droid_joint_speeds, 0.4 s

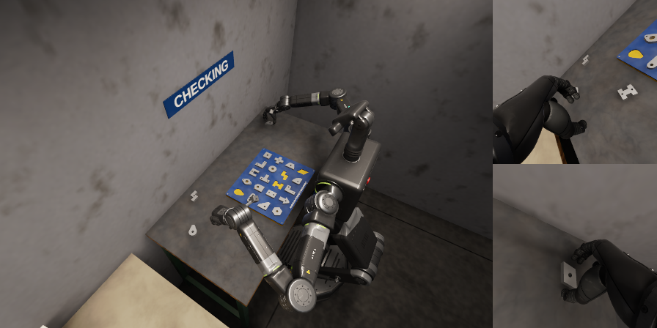R joints 85 58 -101 76 63 -45 49, 592 -431 888, 0 1 -100, 96 -27 0, 61, tips 15 9 124, 24 85 126, 6 84 125, -10 41 66, -22 39 60. L joints 115 105 -95 126 88 -72 13, 332 419 1067, 0 0 -100, -98 18 0, 44, tips 15 -17 124, 24 -76 125, 7 -76 125, -10 -40 66, -21 -39 59. Torso joints 314. Base. Camera -47 797 2050, 37 -54 -76, -84 -54 -3

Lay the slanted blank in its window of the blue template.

[-0.02, -0.01, 0.01, -0.02, 0.00, 0.02, 0.00, 0.36, 0.000, 0.000, 0.000, 0.000, 0.000, 0.000, 0.000, 0.000, 0.000, 0.000, 0.000, 0.000, 0.000, 0.000, 0.000, 0.00, 0.00, 0.00, 0.00, 0.00, 0.00, 0.00, 0.55, 0.000, 0.000, 0.000, 0.000, 0.000, 0.000, 0.000, 0.000, 0.000, 0.000, 0.000, 0.000, 0.000, 0.000, 0.000, 0.000, 0.000, 0.000, 0.000]
